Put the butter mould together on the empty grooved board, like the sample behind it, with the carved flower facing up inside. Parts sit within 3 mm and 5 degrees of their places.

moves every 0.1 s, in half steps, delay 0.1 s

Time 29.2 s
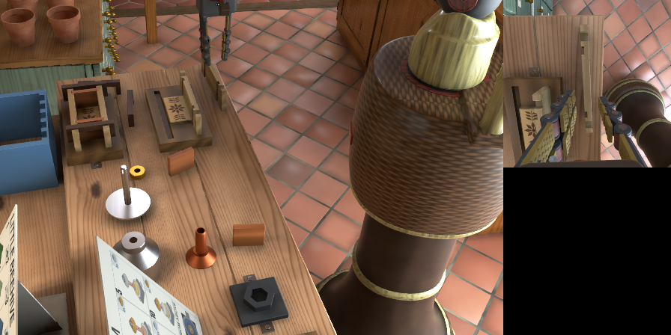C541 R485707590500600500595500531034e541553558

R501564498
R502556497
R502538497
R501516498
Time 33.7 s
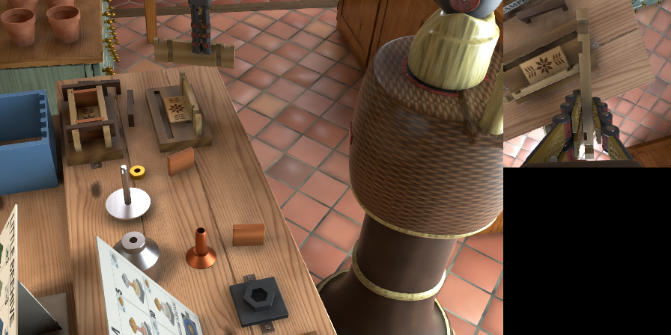C541 R477694582500600500506500600013e542547551

R480484479502460501500
R480486479502460501500
R478488478499460502500
R478490478499460502500
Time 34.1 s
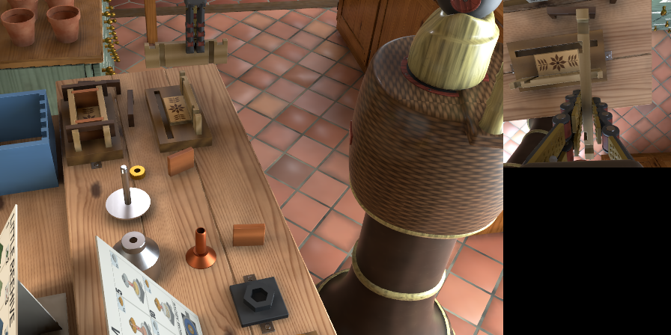C541 R472692578500600500478500598013e541546548

R478494478500460500500
R478494478500460500500
R478496478500460500500
R478498478499460502500
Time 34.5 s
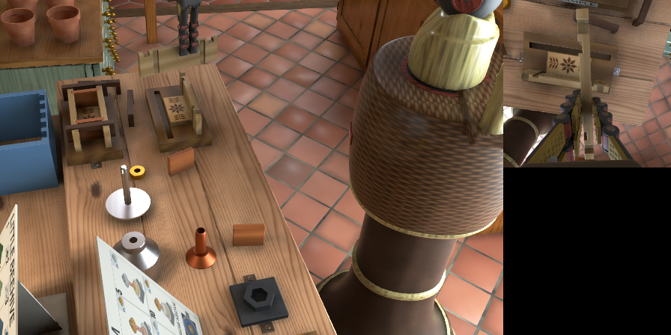C541 R467691574500600500451500587013e538547546

R478502478499458502500
R478504478499460502500
R480506479502460501500
R482508480502460501500
